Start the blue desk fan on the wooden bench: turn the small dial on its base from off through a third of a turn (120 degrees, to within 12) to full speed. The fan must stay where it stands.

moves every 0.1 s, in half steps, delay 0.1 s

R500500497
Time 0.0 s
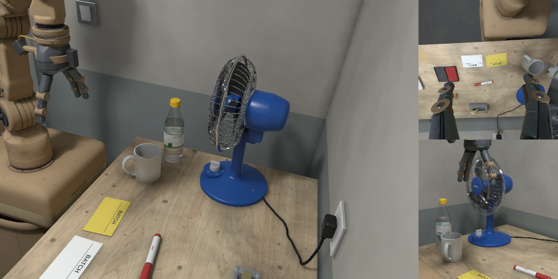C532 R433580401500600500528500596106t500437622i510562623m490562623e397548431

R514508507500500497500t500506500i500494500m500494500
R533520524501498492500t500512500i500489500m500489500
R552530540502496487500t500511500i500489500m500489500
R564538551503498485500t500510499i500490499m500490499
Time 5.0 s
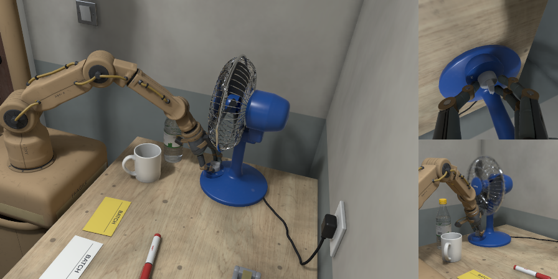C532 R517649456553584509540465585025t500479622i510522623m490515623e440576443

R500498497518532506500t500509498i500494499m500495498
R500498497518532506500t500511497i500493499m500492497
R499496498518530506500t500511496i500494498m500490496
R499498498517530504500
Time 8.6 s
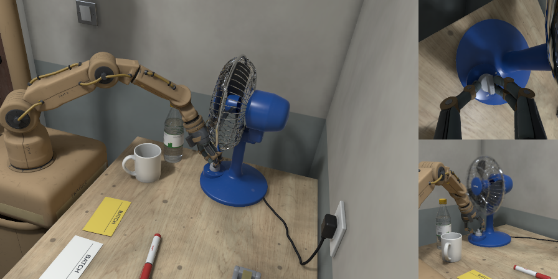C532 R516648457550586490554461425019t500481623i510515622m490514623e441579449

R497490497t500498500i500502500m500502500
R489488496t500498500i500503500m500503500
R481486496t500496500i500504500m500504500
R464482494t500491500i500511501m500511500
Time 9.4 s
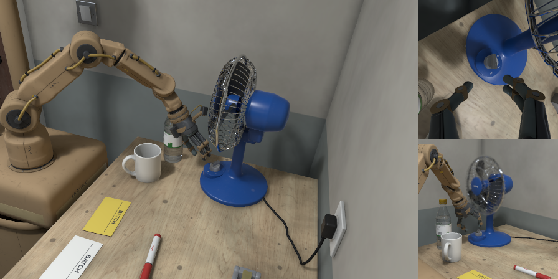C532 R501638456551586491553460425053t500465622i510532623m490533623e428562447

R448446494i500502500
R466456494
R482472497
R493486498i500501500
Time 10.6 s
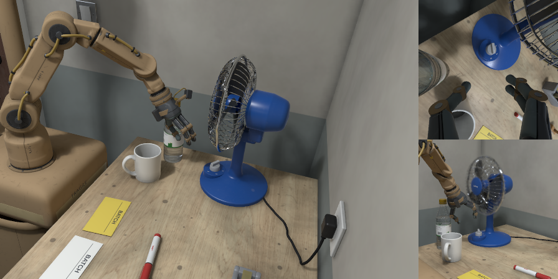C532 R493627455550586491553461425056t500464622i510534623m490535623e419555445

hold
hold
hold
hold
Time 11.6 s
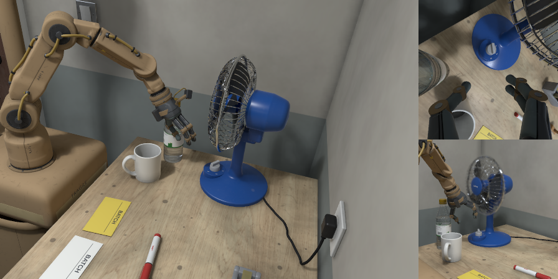C532 R493627455550586491553461425056t500464622i510534623m490535623e419555445

done
